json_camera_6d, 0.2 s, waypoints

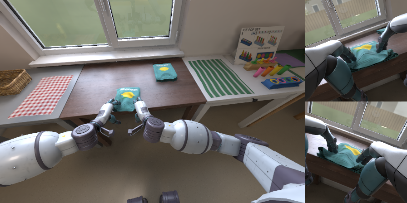R -105 66 663, -34 24 91, -13 -97 21, 106, tips 22 -5 153, 29 121 155, 6 121 155. L -221 72 659, 24 18 96, 11 97 -21, 105, tips 21 5 153, 30 -121 154, 7 -121 154. Base. Head -8 52. Camera 563, 0 -62 -79
{"right": {"position": [-0.105, 0.066, 0.663], "rotation": [-0.932, 0.043, -0.360, -0.126, -0.970, 0.209], "gripper": 0.106, "thumb": [0.022, -0.005, 0.153], "index": [0.029, 0.121, 0.155], "middle": [0.006, 0.121, 0.155]}, "left": {"position": [-0.221, 0.072, 0.659], "rotation": [0.965, -0.158, -0.208, 0.114, 0.971, -0.210], "gripper": 0.105, "thumb": [0.021, 0.005, 0.153], "index": [0.030, -0.121, 0.154], "middle": [0.007, -0.121, 0.154]}, "base": [0.000, 0.000, 0.000], "head": [-0.140, 0.906]}

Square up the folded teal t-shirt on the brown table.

{"right": {"position": [-0.104, 0.073, 0.659], "rotation": [-0.932, 0.042, -0.359, -0.126, -0.968, 0.215], "gripper": 0.104, "thumb": [0.022, -0.004, 0.154], "index": [0.030, 0.121, 0.155], "middle": [0.007, 0.119, 0.155]}, "left": {"position": [-0.219, 0.081, 0.654], "rotation": [0.964, -0.163, -0.211, 0.116, 0.969, -0.218], "gripper": 0.104, "thumb": [0.021, 0.005, 0.153], "index": [0.030, -0.121, 0.154], "middle": [0.006, -0.117, 0.154]}, "base": [0.000, 0.000, 0.000], "head": [-0.141, 0.906]}
